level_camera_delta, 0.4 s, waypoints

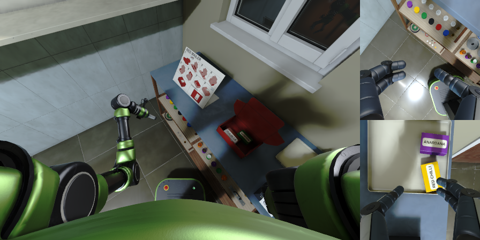R 741 753 82, 28 94 19, 65 -4 -76, 66, tips 0 -42 145, 12 41 146, -12 41 147. L -213 725 453, 10 93 36, 92 6 -39, 52, tips 0 36 133, 12 -34 134, -12 -34 134. Base. Camera 856, 0 87 50, 100 0 0

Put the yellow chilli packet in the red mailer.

R534508492498498501501t500500500i500501500m500500500 L500500500t500500500i500499500m500500500 B500500500
